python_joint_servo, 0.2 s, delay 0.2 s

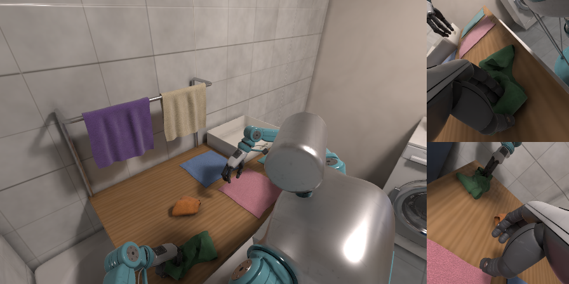R joints 86 61 -63 120 103 -65 -23, 458 -160 122, 2 9 -100, 21 97 9, 40, tips 15 19 124, 21 74 125, 4 74 125. L joints 50 75 -41 119 111 -69 -58, 402 260 31, 0 -7 -100, 1 100 -7, 35, tips 15 -22 124, 21 -72 126, 4 -72 125. Torso joints 184. Base. Camera 30 456 762, 57 -64 -51, -75 -66 -1
right.servo_j([1.500, 1.060, -1.097, 2.086, 1.803, -1.128, -0.402])
right.gripper.move(0.040)
right.move_thumb(0.015, 0.019, 0.124)
right.move_index(0.021, 0.074, 0.125)
right.move_middle(0.004, 0.074, 0.125)
left.servo_j([0.871, 1.302, -0.715, 2.070, 1.939, -1.197, -1.017])
left.gripper.move(0.035)
left.move_thumb(0.015, -0.022, 0.124)
left.move_index(0.021, -0.072, 0.126)
left.move_middle(0.004, -0.072, 0.125)
torso.move(0.184)
base.move(0.000, 0.000, 0.000)

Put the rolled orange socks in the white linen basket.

right.move_thumb(0.016, 0.019, 0.124)
left.servo_j([0.864, 1.318, -0.708, 2.060, 1.957, -1.200, -1.041])
left.gripper.move(0.037)
left.move_thumb(0.015, -0.021, 0.125)
left.move_index(0.021, -0.072, 0.125)
